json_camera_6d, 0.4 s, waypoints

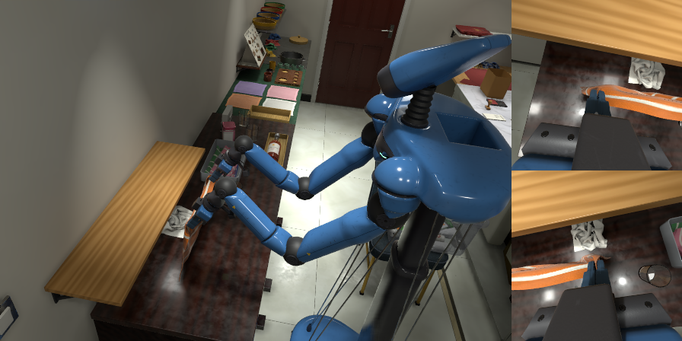R -181 32 1650, -60 60 54, 18 -55 81, 5. L -233 194 1410, -59 60 54, 18 -55 81, 2. Base. Camera 1247, 7 -82 -57
{"right": {"position": [-0.181, 0.032, 1.650], "rotation": [-0.782, -0.581, -0.225, 0.177, -0.553, 0.814], "gripper": 0.005}, "left": {"position": [-0.233, 0.194, 1.410], "rotation": [-0.785, -0.579, -0.222, 0.177, -0.552, 0.814], "gripper": 0.002}, "base": [0.000, 0.000, 0.000]}

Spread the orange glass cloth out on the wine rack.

{"right": {"position": [-0.144, 0.069, 1.668], "rotation": [-0.802, -0.561, -0.207, 0.176, -0.552, 0.815], "gripper": 0.003}, "left": {"position": [-0.197, 0.232, 1.427], "rotation": [-0.799, -0.565, -0.208, 0.177, -0.551, 0.816], "gripper": 0.003}, "base": [0.000, 0.000, 0.000]}
